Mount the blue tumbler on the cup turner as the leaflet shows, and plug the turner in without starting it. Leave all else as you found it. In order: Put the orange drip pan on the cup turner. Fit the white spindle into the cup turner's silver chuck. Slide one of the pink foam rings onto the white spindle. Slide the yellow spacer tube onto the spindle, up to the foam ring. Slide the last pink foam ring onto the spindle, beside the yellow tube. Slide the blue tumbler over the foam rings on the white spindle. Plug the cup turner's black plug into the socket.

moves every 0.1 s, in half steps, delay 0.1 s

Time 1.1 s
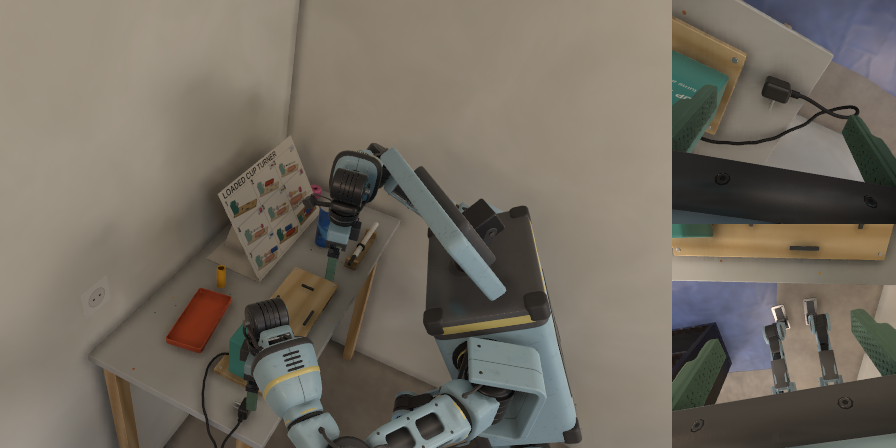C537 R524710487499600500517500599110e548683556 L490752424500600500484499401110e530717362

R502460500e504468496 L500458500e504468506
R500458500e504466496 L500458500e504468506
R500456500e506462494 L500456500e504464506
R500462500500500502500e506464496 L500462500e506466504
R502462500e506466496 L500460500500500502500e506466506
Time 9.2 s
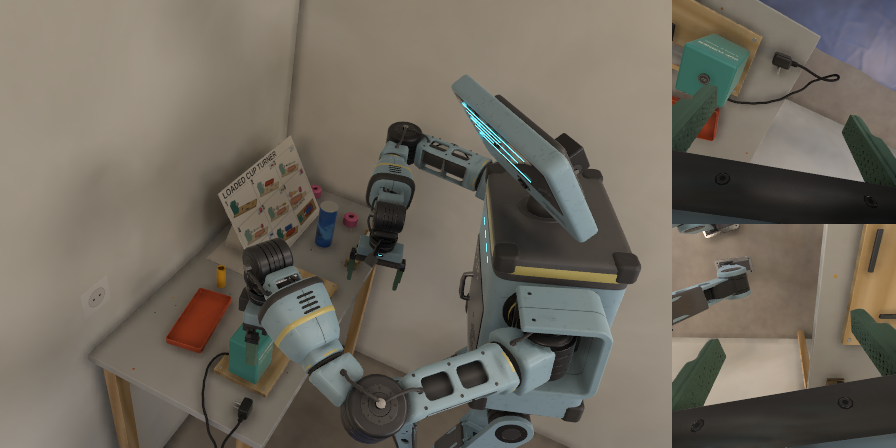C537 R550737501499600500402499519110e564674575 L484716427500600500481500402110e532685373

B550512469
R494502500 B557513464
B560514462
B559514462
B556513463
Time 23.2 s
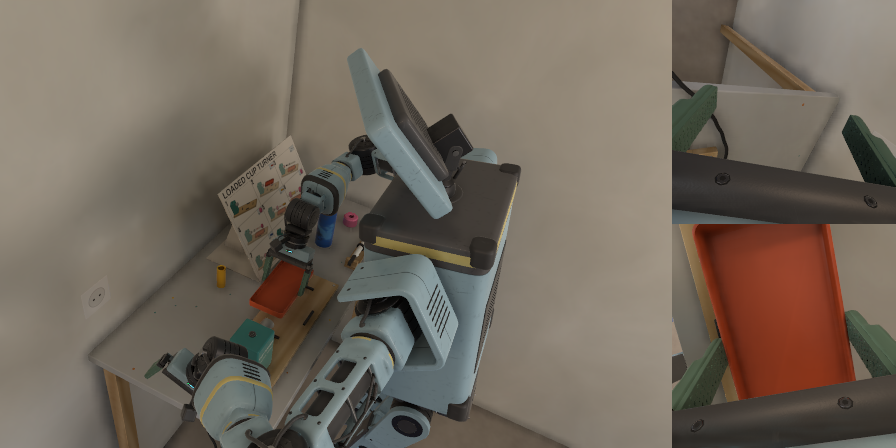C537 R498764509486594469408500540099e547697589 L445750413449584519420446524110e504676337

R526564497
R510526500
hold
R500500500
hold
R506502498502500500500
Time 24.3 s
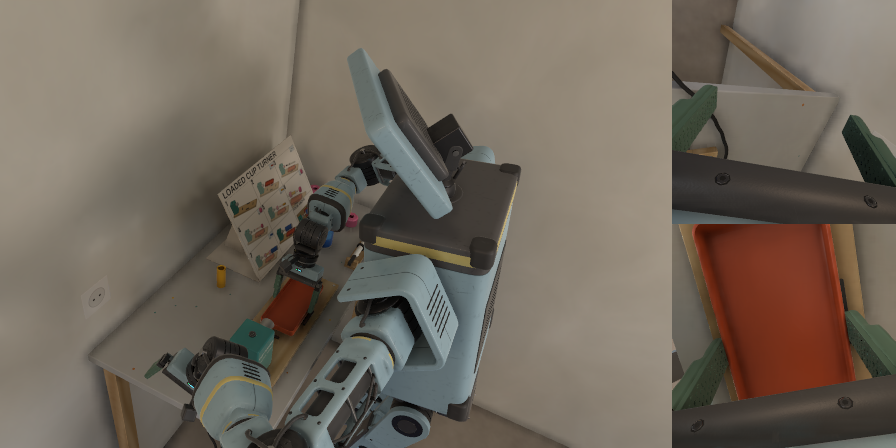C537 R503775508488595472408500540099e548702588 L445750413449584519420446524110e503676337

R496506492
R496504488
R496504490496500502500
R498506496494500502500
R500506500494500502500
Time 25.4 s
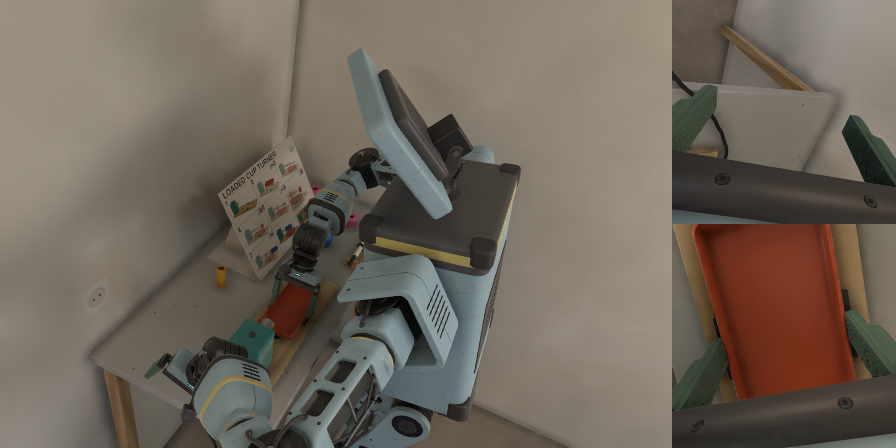C537 R503777507486594469408500540099e548704587 L445750413449584519420446524110e503676337

hold
hold
hold
hold
R500480502
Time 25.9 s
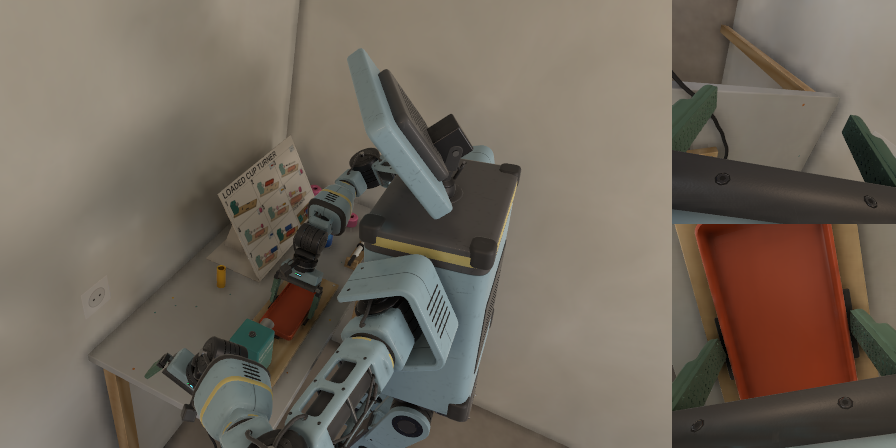C537 R503777506486594468408499540109e549705587 L445750413449584519420446524110e503676337

R504458508
R518448522498500500500
R537454541496500502500
R553470559492500502500
R563488571490500502500e599470558
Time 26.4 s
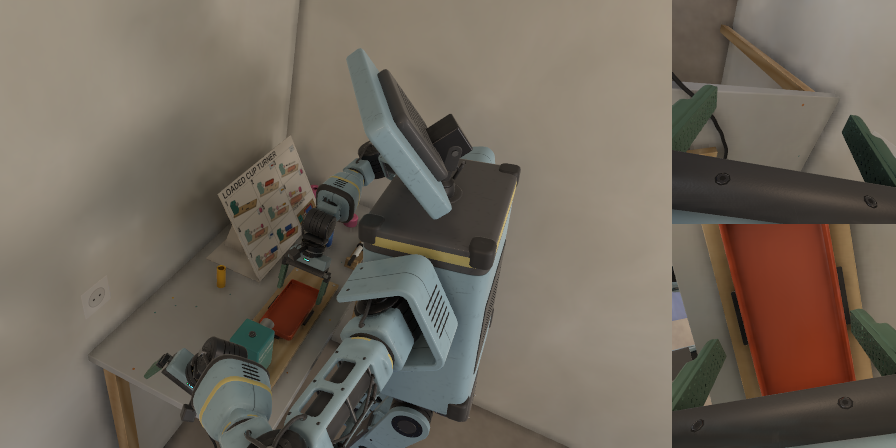C537 R510766515485593466408500540109e559698597 L445750413449584519420446524110e504676337

R568496575490500504500e611468554
R568492575490500504500
R570490575490500502500
R568486575492500504500
R568486575492500504500
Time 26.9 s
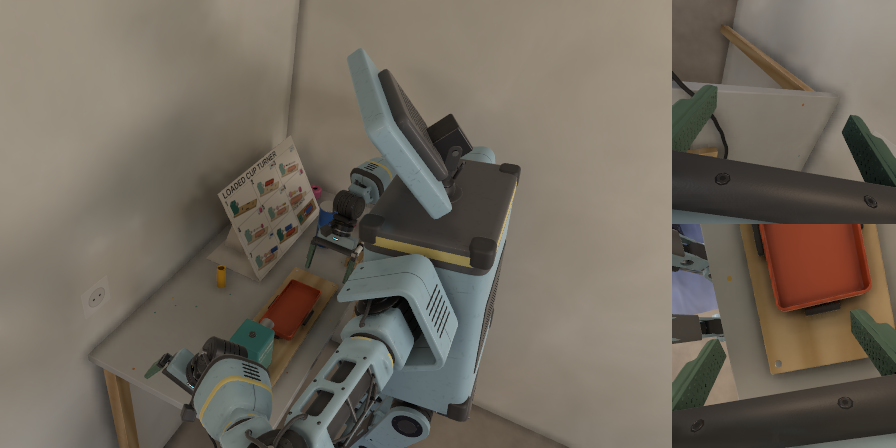C537 R527764533481589458409500540109e585690606 L445750413449584519420446524110e504676337

R566486575490500502500
R564486575490500502500
R562486579490500504500
R560486581490500504500
R556486583490500504500
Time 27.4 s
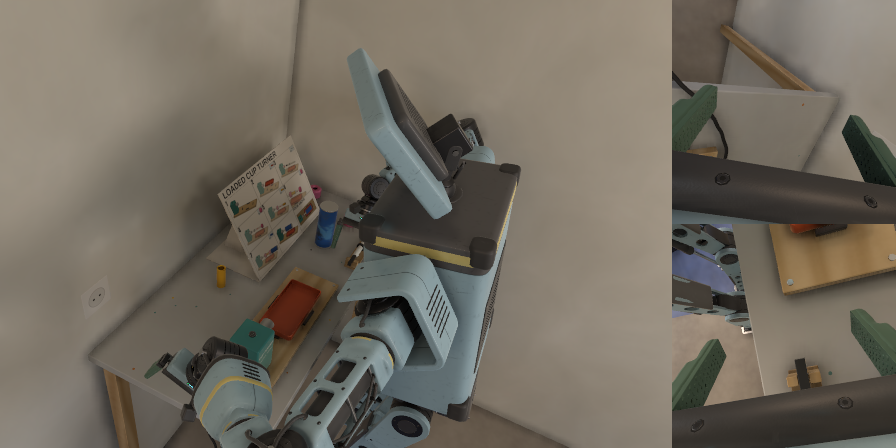C537 R545760554478584450409500541109e618679605 L445750413449584519420446524110e504676337

R550484587492498504500
R542484589492498504500
R534486591490500504500e532494483
R526490595490500504500
R520506592
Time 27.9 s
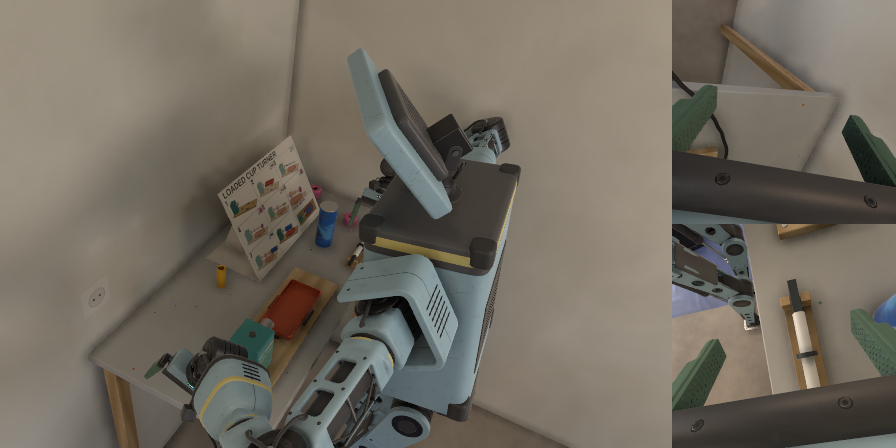C537 R557756578474578443409500541109e635671599 L445750413449584519420446524110e504676337

R516522580496500502500
R509520548
hold
hold
R500500498
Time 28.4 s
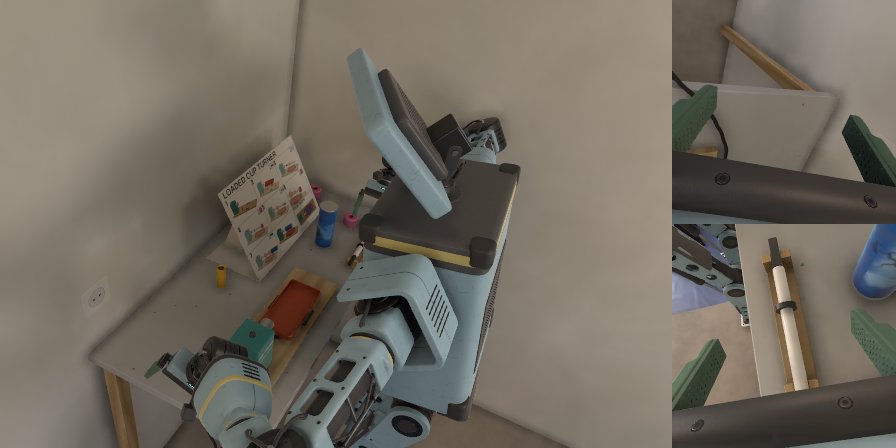C537 R560759592473576441409500541109e633673600 L445750413449584519420446524110e503676337

R498506496500500500460
R490534478500498500460
R481562460500498500460
R479570460500498500460
R487566472502500500467
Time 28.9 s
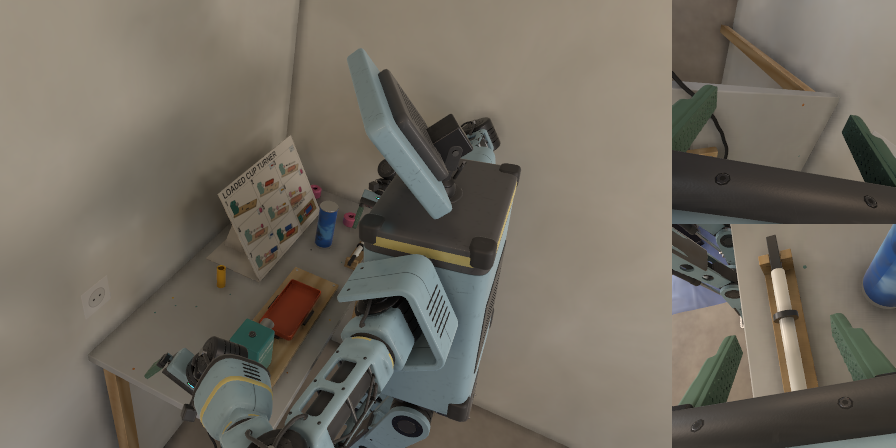C537 R558768586474576441408500540071e628675602 L445750413449584519420446524110e504676337

R494556484
R498542492
R500524498
hold
hold
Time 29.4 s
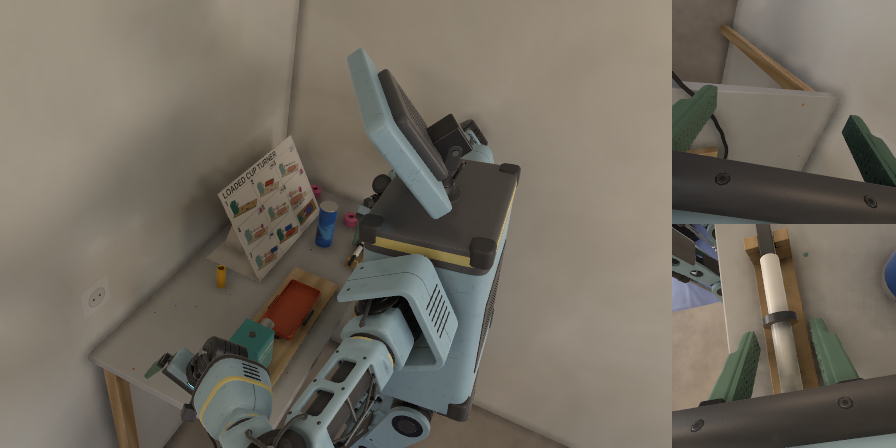C537 R556779583474577441408499540045e620680605 L445750413449584519420446524110e503676337

hold
R500500500500500498460
R500500500500500500460
R498500500500500500463
hold
hold
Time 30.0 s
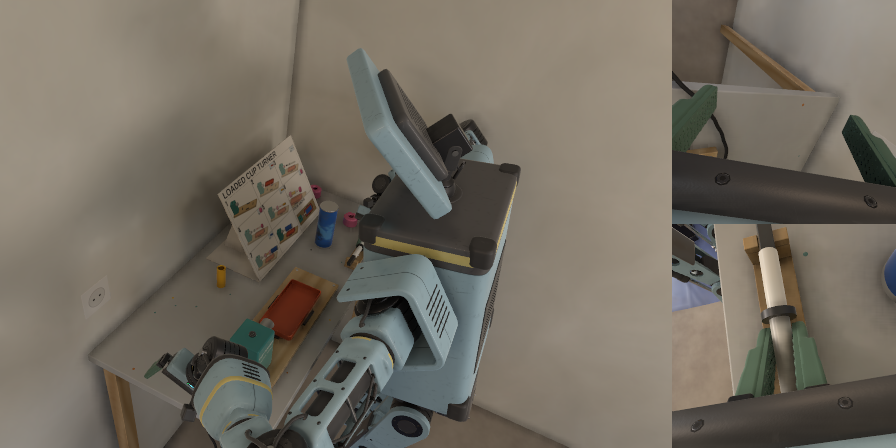C537 R556779583474577441408500540015e620680605 L445750413449584519420446524110e503676337

hold
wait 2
R500482500
R500462496
R490442478
R477434454
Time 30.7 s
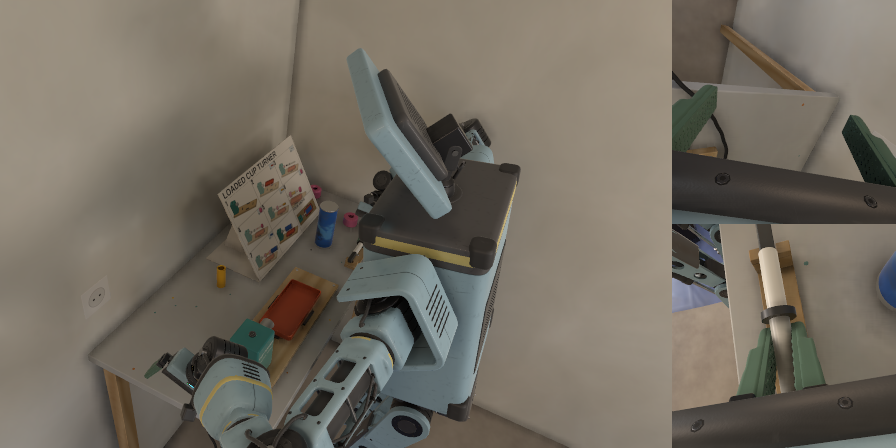C537 R556774583474577442408500540014e622678604 L445750413449584519420446524110e503676337

R467454429
R456480411
R450494405
R448496405
R446496407e436522515
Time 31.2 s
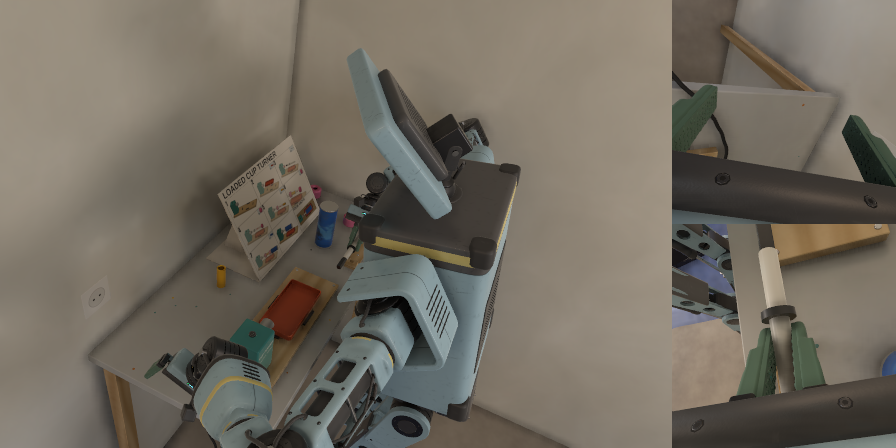C537 R543766559474577442408500540014e618679605 L445750413449584519420446524110e503676337

R444494409e424520516
R440490411
R438490413
R436488413
R438488413
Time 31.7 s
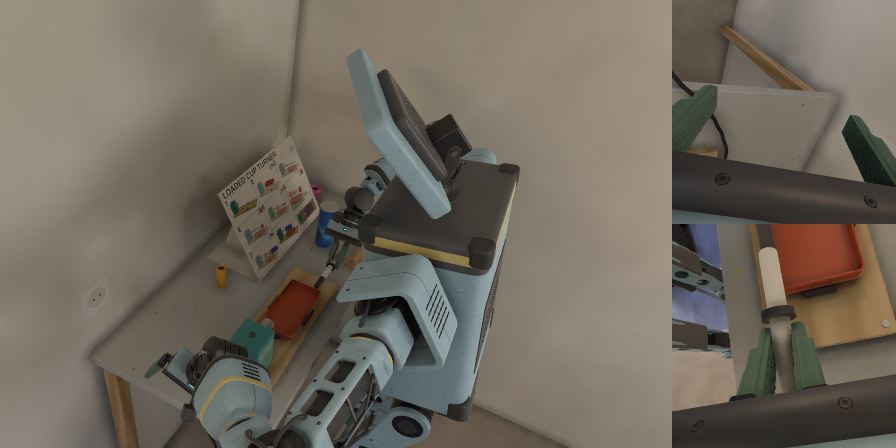C537 R526763535474577441408500540014e595686608 L445750413449584519420446524110e503677337

R438490413
R440492413e398524478
R446494409e399528468
R454496413e411530464
R475500445
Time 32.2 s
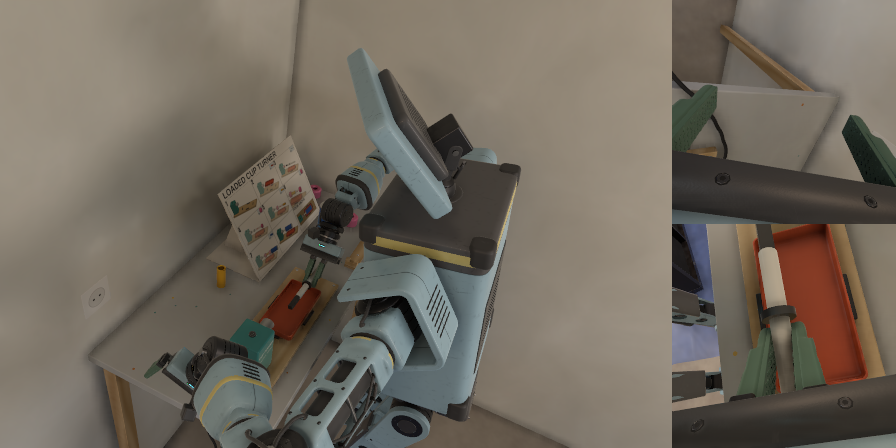C537 R512761513474577441408500540014e572691603 L445750413449584519420446524110e504676337

R492498482
hold
hold
hold
hold
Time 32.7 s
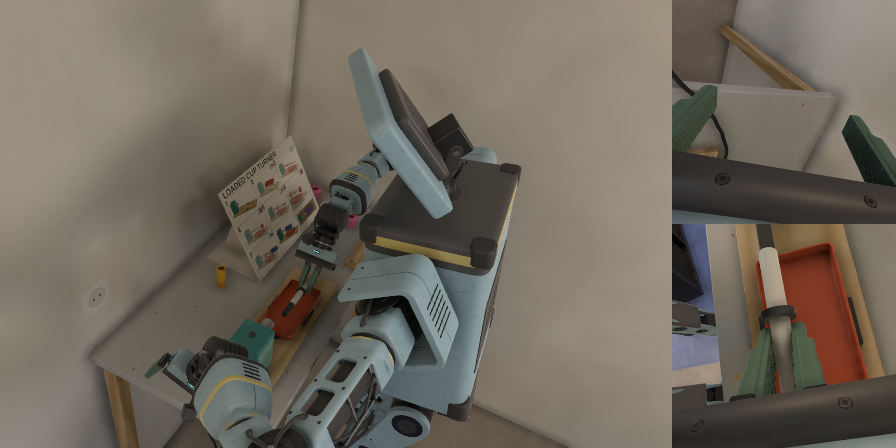C537 R510761508474577441408500540014e565694600 L445750413449584519420446524110e504676337

R484506490500500496500
R468508481502500492500
R462504479500500492500
R468500483498500494500
R480500484498500496500
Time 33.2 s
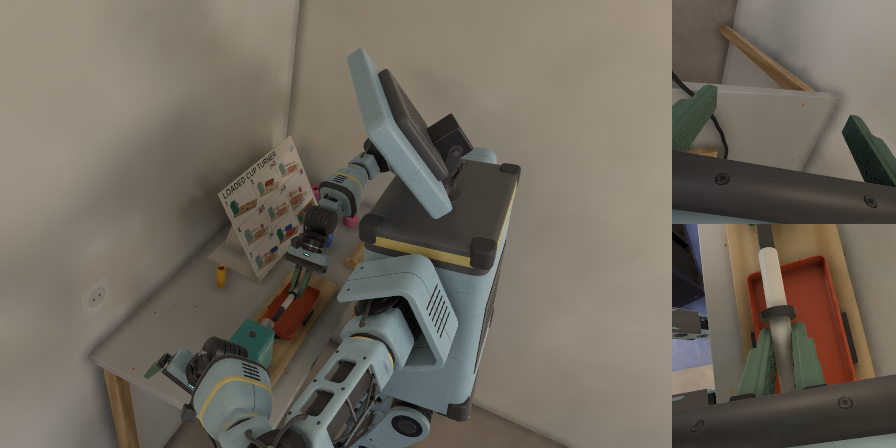C537 R502762504478578441409505540014e557695596 L445750413449584519419446524110e503676337

R490500484500500496500
R494500484
R494500484
R494500486500500502500
R492498480500500506500
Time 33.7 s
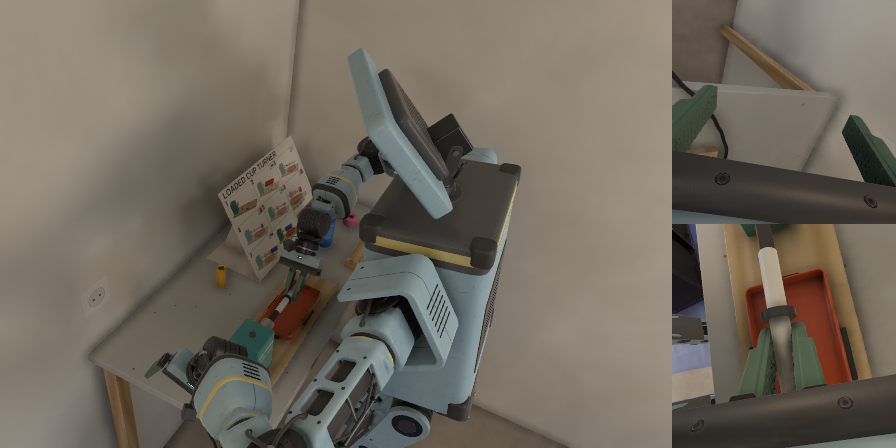C537 R501763502480578441409506540014e553696594 L445750413449584519420446524110e503676337

R490498478502500510500
R490498476504500514500
R490500476504500516500
R487500474502500516500
R487498474500500510500e488508490
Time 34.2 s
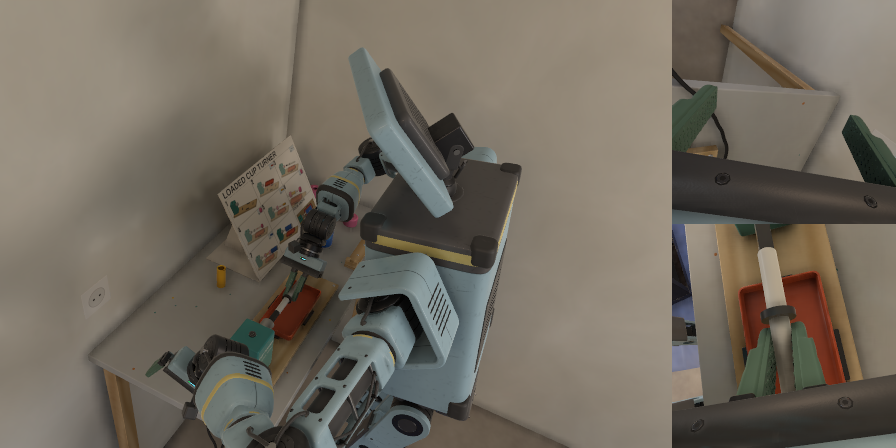C537 R500763502471578445409495540014e554698594 L445750414449584519420446524110e503676337

Re484504488
hold
R489498474498500502500
hold
hold
R494498482494500496500
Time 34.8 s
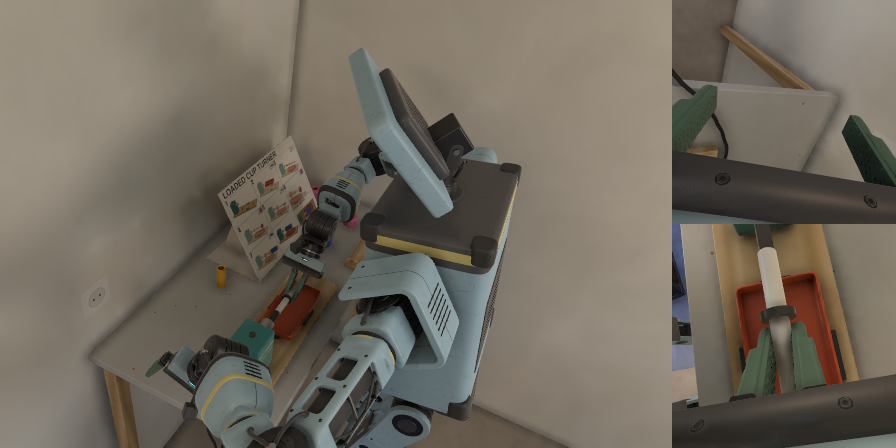C537 R500763502470579446409493540014e554697594 L445750414449584519420446524110e503676337

R500498492492500490500
R502498498492500488500
R504498504492500488500
R504498504494500492500
hold
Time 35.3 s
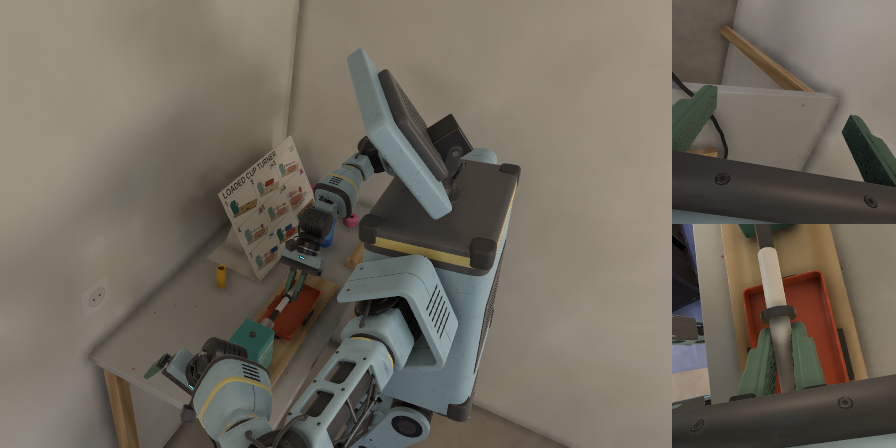C537 R501762502478578441409505540014e554694595 L445750413449584519420446524110e504676337

hold
hold
R498498498498500498500
R496498494498500496500
R496498492500500498500
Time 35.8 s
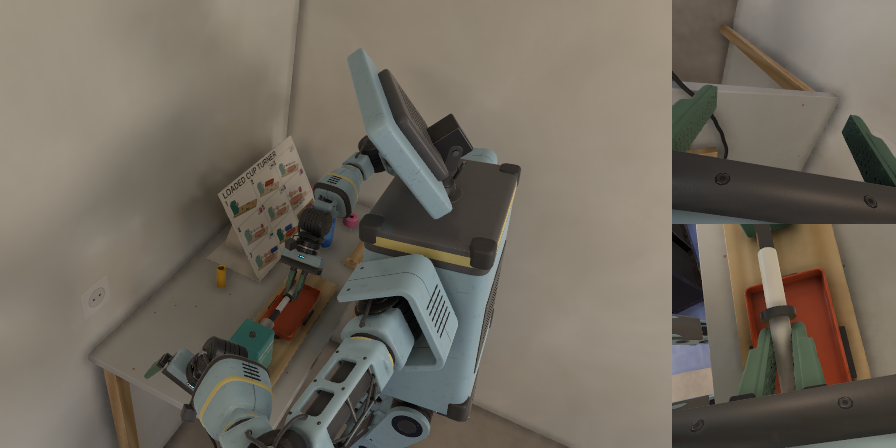C537 R501762502479578441409507540014e553694594 L445750413449584519420446524110e504676337

R496498492502500502500
R496498494502500506500
R496498494502500508500
R496498492502502510500
R496498492502502510500
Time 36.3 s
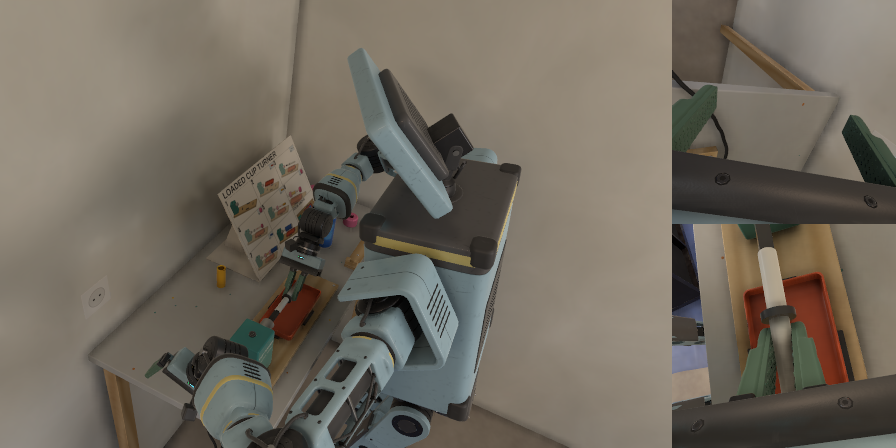C537 R500762501476578443409501541014e553695594 L445750413449584519420446524110e503676337

R494500492502500510500
R494500492502500510500
R496498492502500508500
R496498492
hold
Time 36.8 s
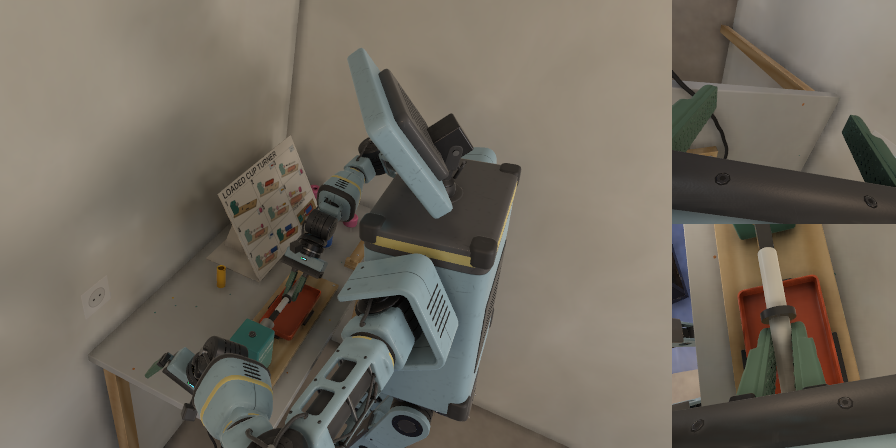C537 R500762501471578445409494540014e554696594 L445750413449584519420446524110e503676337

hold
R496500492500500506500
R494500490502500510500
R494500490504500512500
R494498490504500512500e498510496
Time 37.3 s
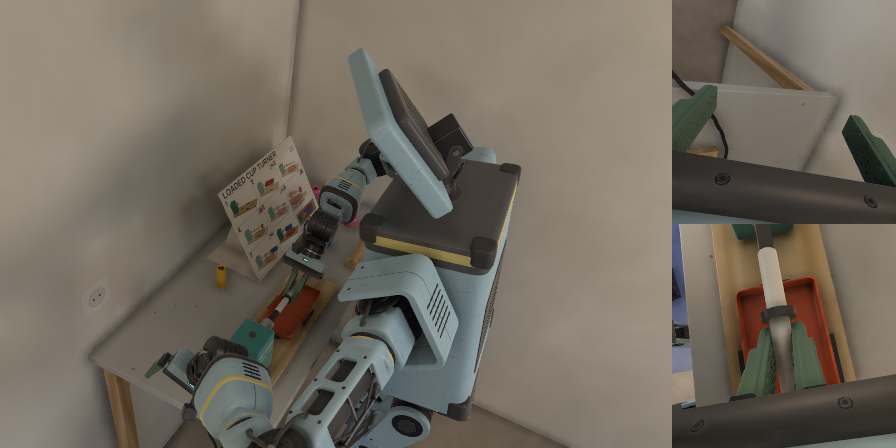C537 R500762501466578447409488540014e555698594 L445750413449584519420446524110e504676337

R494500490504500512500e500510496
R494498490504500512500
R494498490502500508500
R494500490500500504500
hold
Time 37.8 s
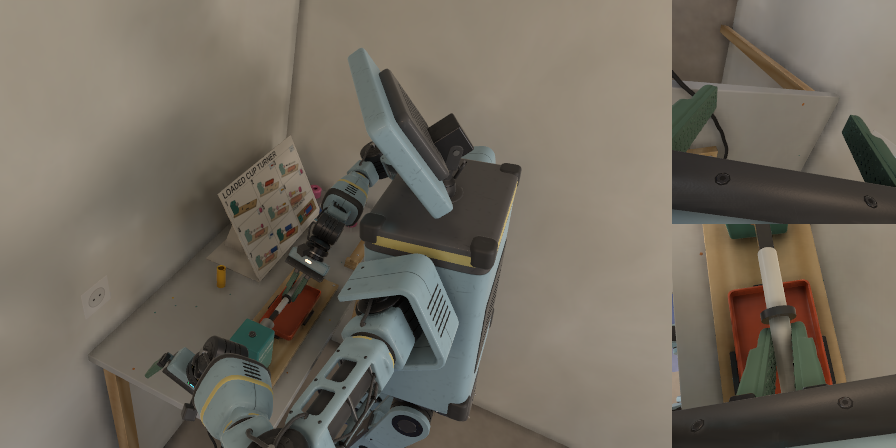C537 R500762501460577450410480539014e556700594 L445750413449584519420446524110e503676337

hold
R498500490496500490500
R500500490490500480500
R500500488490502476500
R498500488490502476500
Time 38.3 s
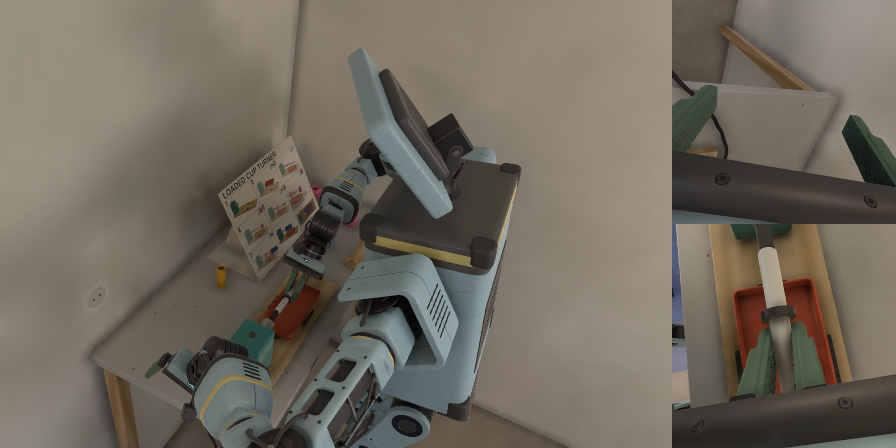C537 R500762501469578446409491540014e554696594 L445750413449584519420446524110e503676337

R498500488492500478500
R498498486492500482500
R498500486492502484500
R496500486492502484500e482492490
R496498486494502484500
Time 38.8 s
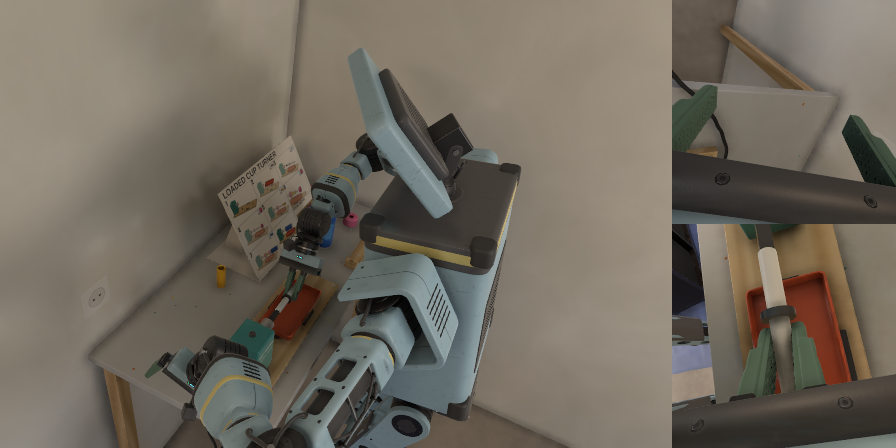C537 R501762501481578440409508540014e552693594 L445750413449584519420446524110e503676337

R496498486494502486500
hold
R494500486498502496500
R494498486
hold
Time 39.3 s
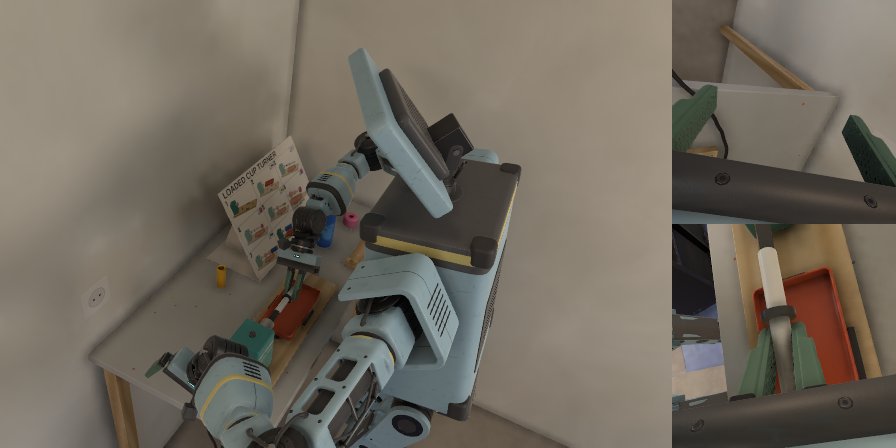C537 R501762501487577438410517540014e550692593 L445750413449584519420446524110e503676337

R494500486500500502500
R494500488504500516500
R492502490511502528500
R492500492513500534500
R492500492513498534500
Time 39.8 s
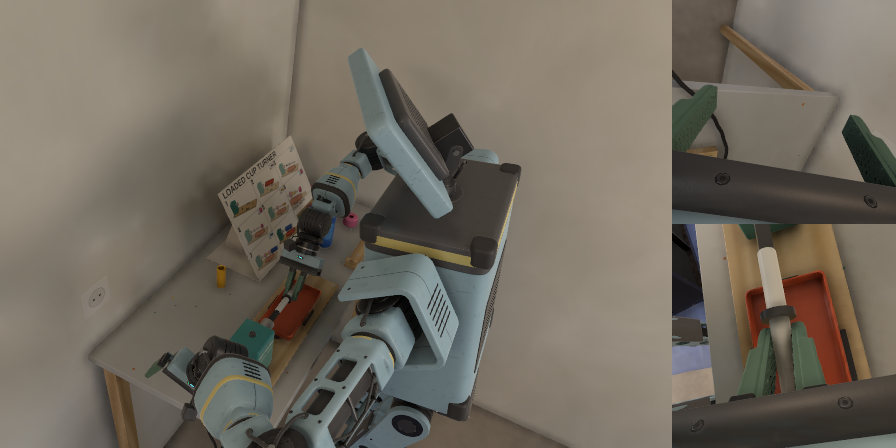C537 R500762501476578443409503541014e551692594 L445750413449584519420446524110e503676337

R492500490513498532500
R492498490513500530500
R494498490508500524500
R494498490506498518500
R496498494504498514500
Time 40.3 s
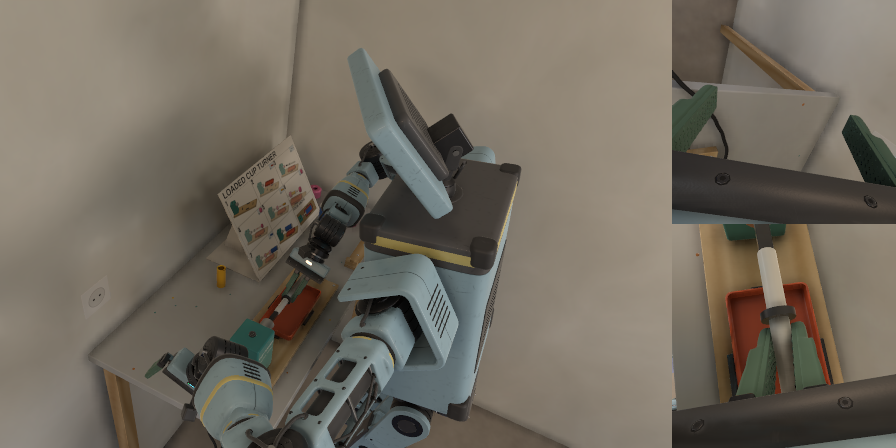C537 R499762500456576452412473539014e556701593 L445750413449584519420446524110e504676337

R498500500504500514500e506510500
R498498500504500514500
R498498500504500514500
hold
hold
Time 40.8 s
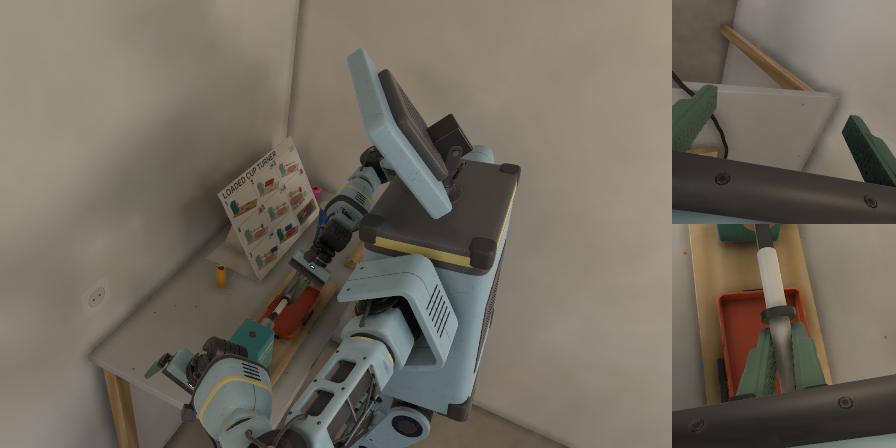C537 R498762500449573455415463538014e557704593 L445750413449584519420446524110e504676337

hold
R494498484498500498500
R489500470498500496500
R487500466498500496500
R489500472
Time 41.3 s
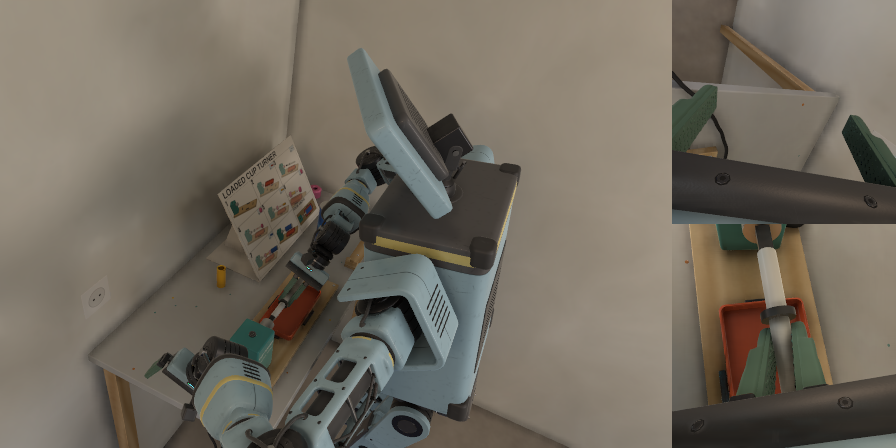C537 R497762496450573454414465538014e554704591 L445750413449584519420446524110e504676337

R492500480
R494500482
R492498478
R490498476
hold
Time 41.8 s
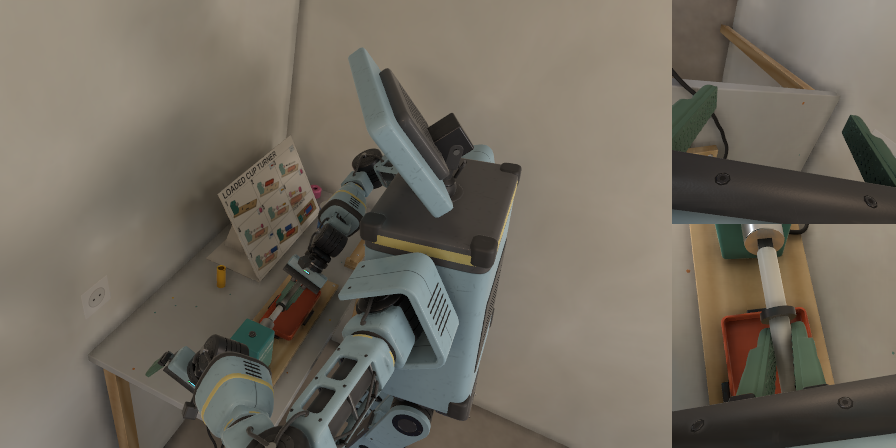C537 R496762494450574454414466538014e551706588 L445750414449584519420446524110e503676337

hold
R494498484
R498498492
R498498494
hold
hold
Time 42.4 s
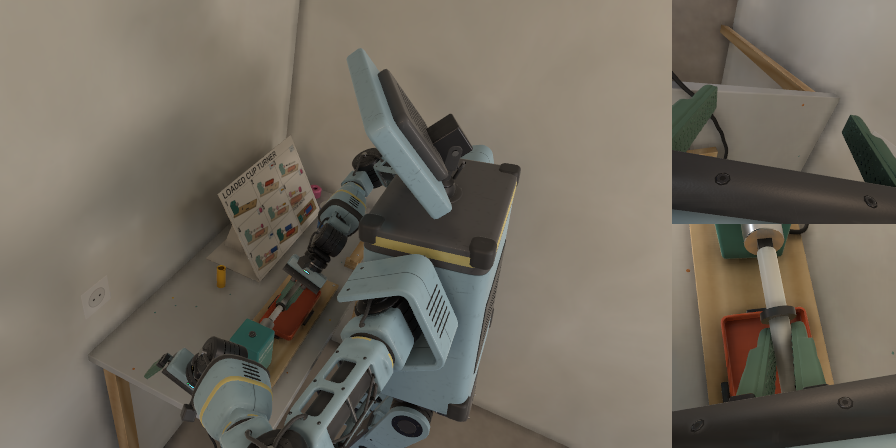C537 R496762494451574455414466538014e551705589 L445750413449584519420446524110e504676337

hold
R498498492498498500531
hold
hold
R498498492498500502500
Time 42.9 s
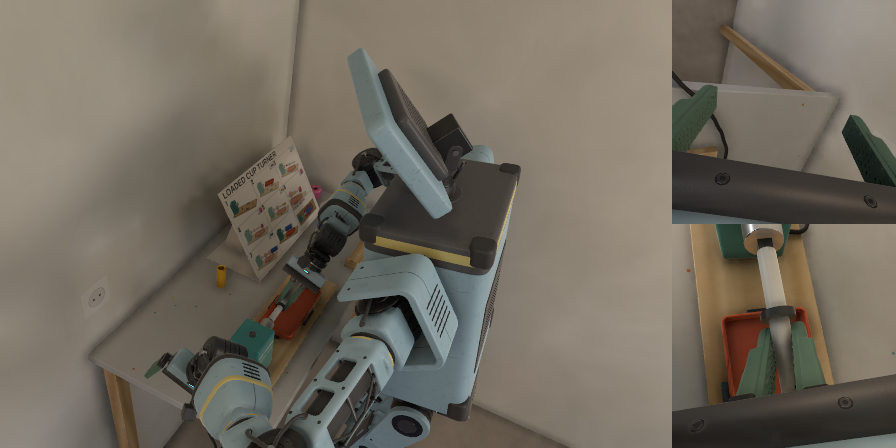C537 R496762494451574454414466538017e551705588 L445750413449584519420446524110e503676337

R498500494
hold
hold
hold
hold
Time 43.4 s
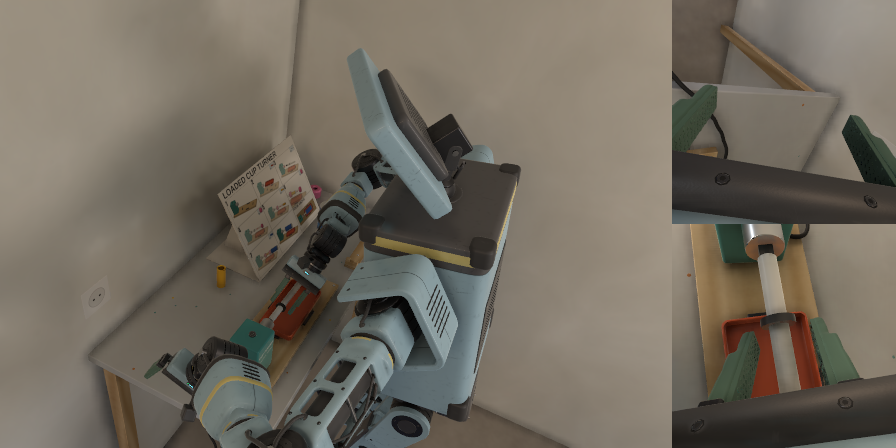C537 R495762493450573454414466538045e551706588 L445750413449584519420446524110e503676337

hold
R506478508500500500522
R512452518
R517430534
R517420548
R513420564e543416551
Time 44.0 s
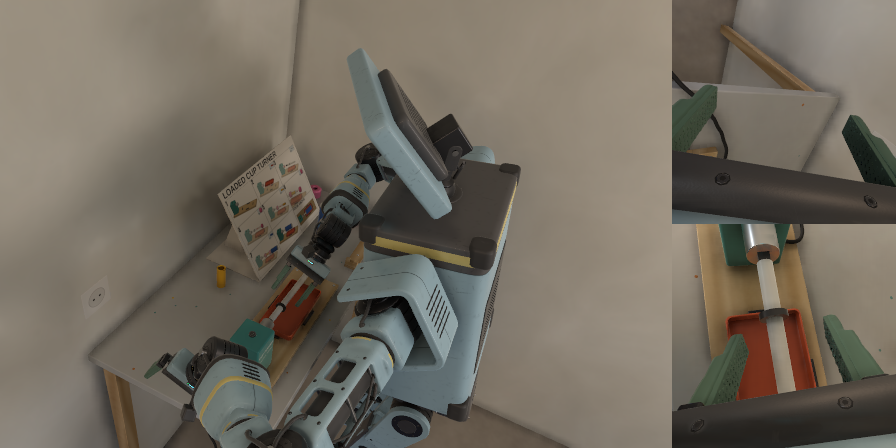C537 R498750498450573454414466538067e556696595 L445750413449584519420446524110e503676337

R510426580502498500500
R512444592512494500500
R514460602522490500500
R516474608530488499500
R518482612534486499500
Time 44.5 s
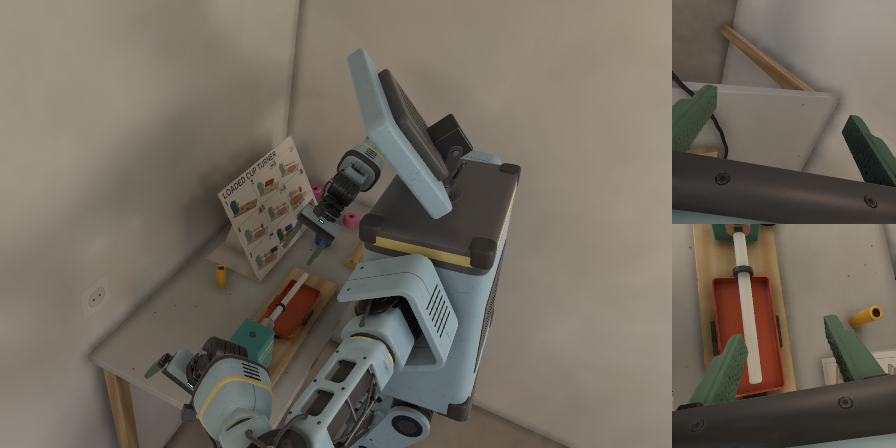C537 R502735519452577458413463532067e570678605 L445750413449584519420446524110e504676337

R520490614534484499500
R520492616534484499500
R520496614536486499500
R520498614536486501500e566488503
R520498616536486501500
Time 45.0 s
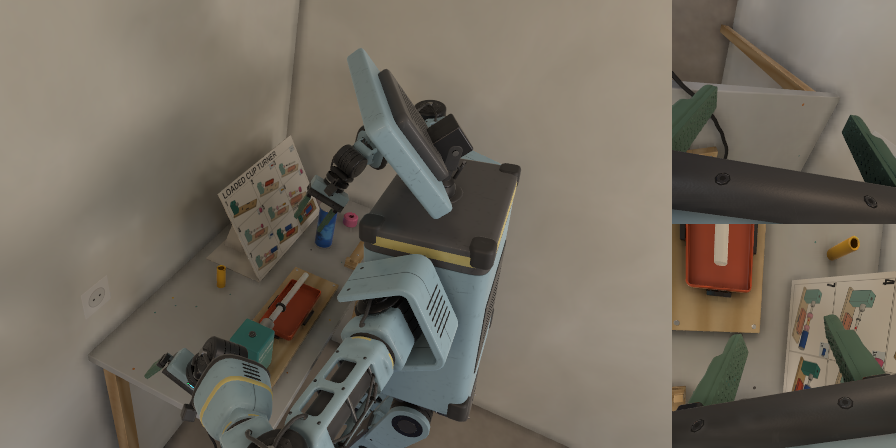C537 R508732550456587478410457507067e591669609 L445750413449584519420446524110e504676337

R522500616534486499500
R522502616534486499500
R522502616536486501500
R522502616536486501500
R520504614534484499500
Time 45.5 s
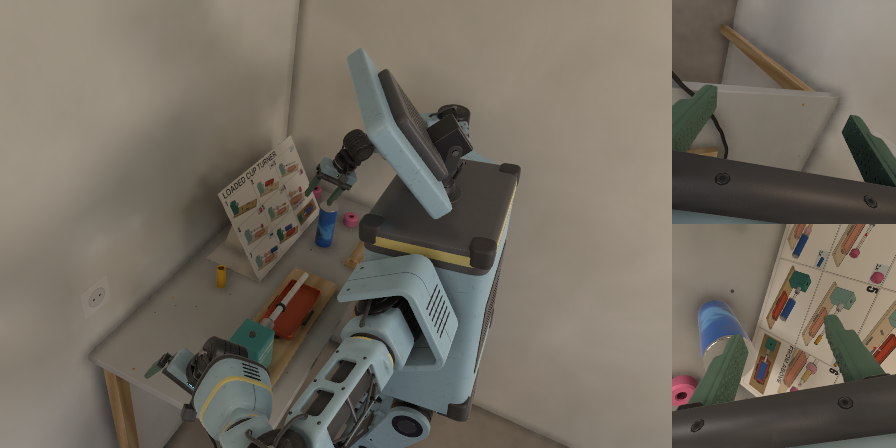C537 R515732584457590504411459478067e612671607 L445750413449584519420446524110e504676337

R518506614534486499500
R518506614536486501500
R518508616536486501500
R516512614534486501500
R514518614534486501500
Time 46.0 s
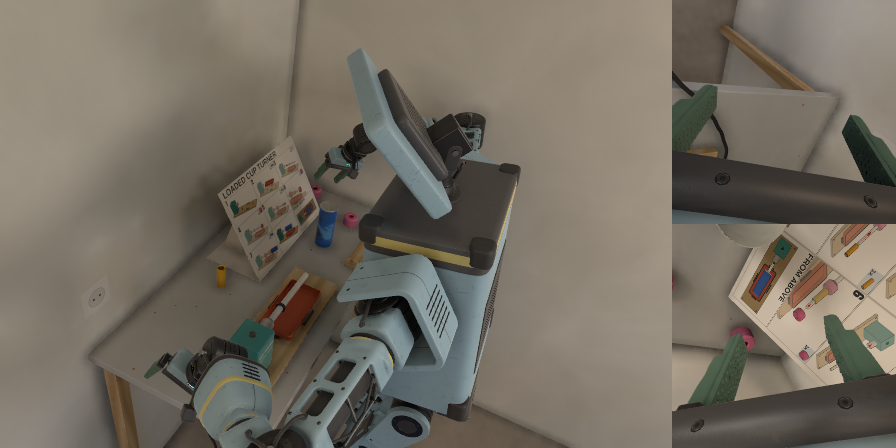C537 R520733612456586524416469457067e620673605 L445750413449584519420446524110e504676337

R510522612534486501500
R504530608536486501500
R498540602536486501500
R488556590534486501500
R477572572532486501500e444506515
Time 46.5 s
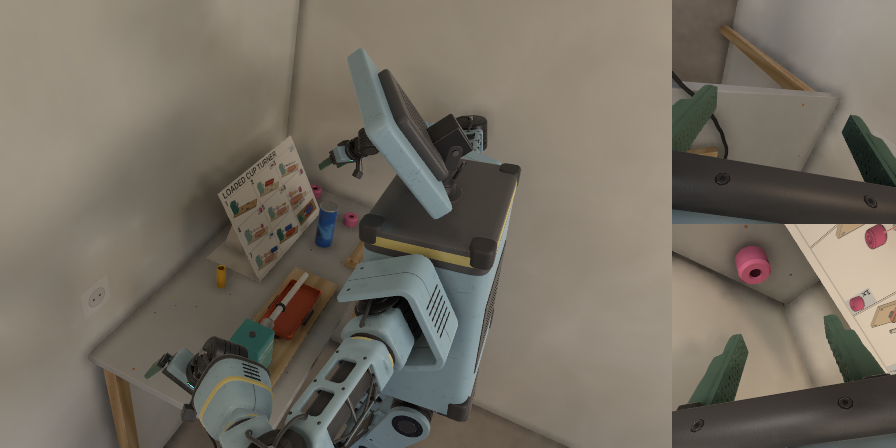C537 R522742645450573546424488437067e619675605 L445750413449584519420446524110e503676337

R475590551526488501500e424510518
R475590531518492502500e424518514
R484560512510496500500
hold
hold
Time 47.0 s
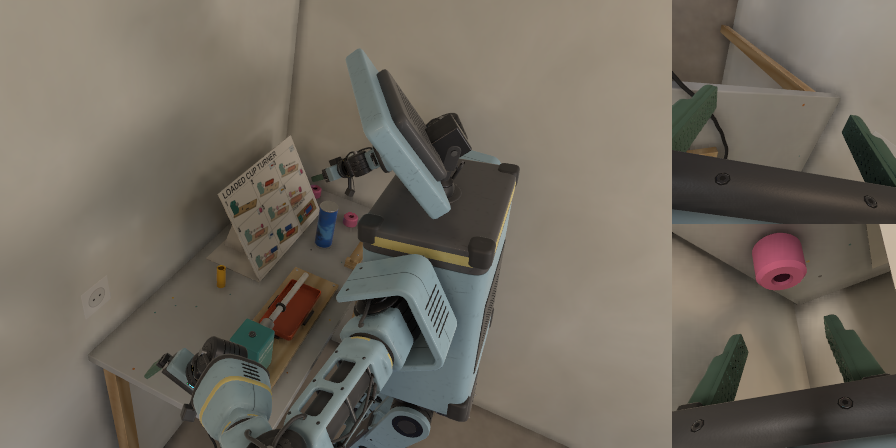C537 R517761656446564555429501429067e605678608 L445750413449584519420446524110e503676337

hold
hold
hold
R498502500
hold
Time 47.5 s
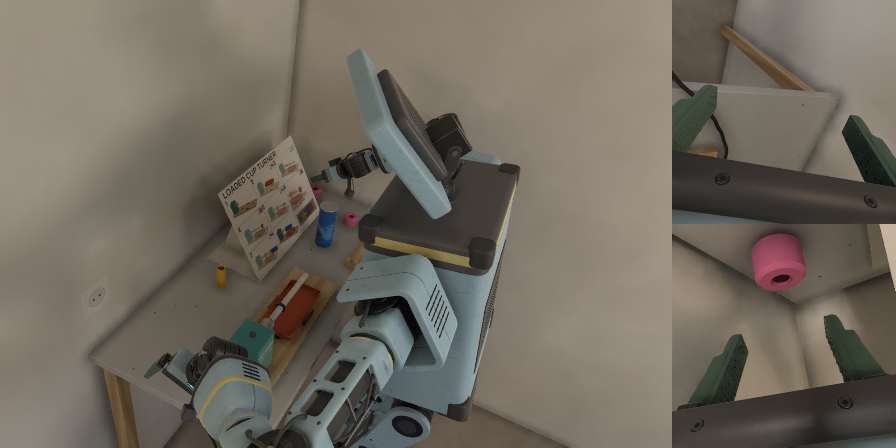C537 R517761655446564555429500430067e605678608 L445750413449584519420446524110e503676337

hold
hold
R486534506
R474566513
R474576513
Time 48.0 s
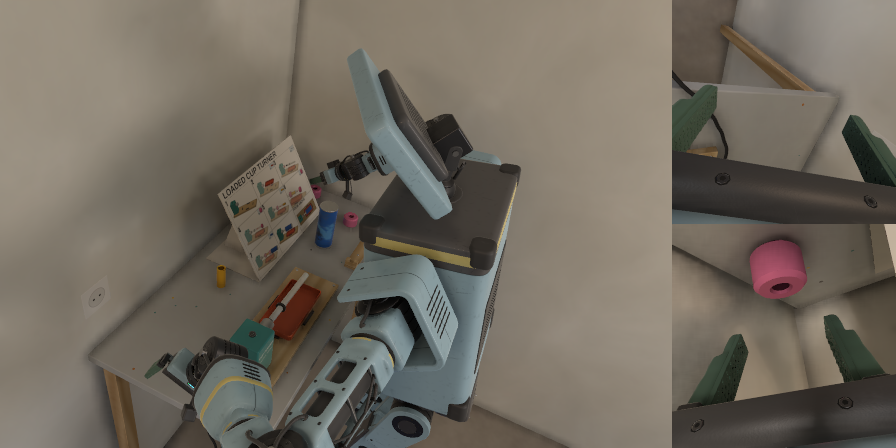C537 R514768657446564555429501430067e598682608 L445750413449584519420446524110e504677337

R482568512
R492554506
R498538500
R500520500
hold
